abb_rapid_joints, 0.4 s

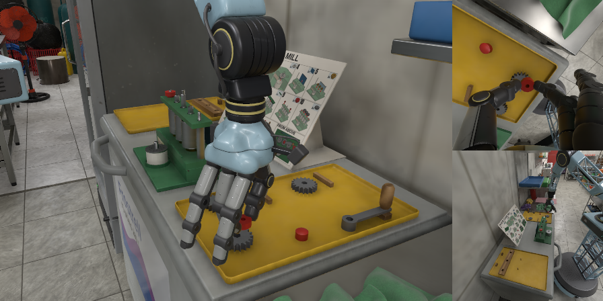R joints 38 50 -35 108 46 38 72, 328 -573 939, 0 0 -100, -99 -11 0, 22, tips 0 -24 175, 30 98 175, 0 21 177, -30 102 173. Torso joints 630. Base. Camera -67 -924 1286, 65 65 -39, 70 -71 0
MoveAbsJ [38.1,50.0,-35.3,107.9,46.3,37.7,71.6], vmax, fine, tool0;
g_MoveTo 21.6;
Set_thumb [0.0,-24.1,175.0];
Set_index [30.3,98.2,175.1];
Set_middle [0.0,20.8,177.3];
Set_ring [-30.3,102.5,173.0];
Set_torso [629.8];
Set_base [0.0,0.0,0.0];

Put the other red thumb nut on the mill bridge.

MoveAbsJ [38.6,43.0,-28.4,112.3,35.7,34.2,45.2], vmax, fine, tool0;
g_MoveTo 6.9;
Set_thumb [0.0,-9.1,169.8];
Set_index [30.3,95.2,175.5];
Set_middle [0.0,-3.1,167.5];
Set_ring [-30.3,98.0,175.3];
